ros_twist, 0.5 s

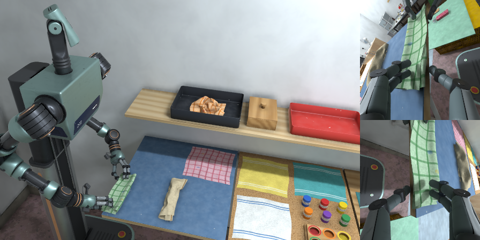R 208 -104 786, 56 52 -65, 76 0 65, 37, tips 0 -28 146, 12 26 147, -12 26 147. L 206 85 785, 48 -71 -52, -73 0 -68, 36, tips 0 27 146, 12 -26 147, -12 -26 147. Base. Camera 754 -1015 1975, -18 80 -56, 97 23 2

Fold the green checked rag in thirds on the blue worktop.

right_twist: {linear: {x: 0.004, y: 0.000, z: -0.004}, angular: {x: 0.00, y: 0.23, z: 0.00}}
right_gripper: {position: 0.037}
right_thumb: {thumb_x: 0.000, thumb_y: 0.000, thumb_z: 0.000}
right_index: {index_x: 0.000, index_y: 0.000, index_z: 0.000}
right_middle: {middle_x: 0.000, middle_y: 0.000, middle_z: 0.000}
left_twist: {linear: {x: 0.005, y: 0.001, z: -0.004}, angular: {x: 0.01, y: 0.23, z: 0.00}}
left_gripper: {position: 0.036}
left_thumb: {thumb_x: 0.000, thumb_y: 0.000, thumb_z: 0.000}
left_index: {index_x: 0.000, index_y: 0.000, index_z: 0.000}
left_middle: {middle_x: 0.000, middle_y: 0.000, middle_z: 0.000}
cmd_vel: {linear: {x: 0.000, y: 0.000}, angular: {z: 0.000}}
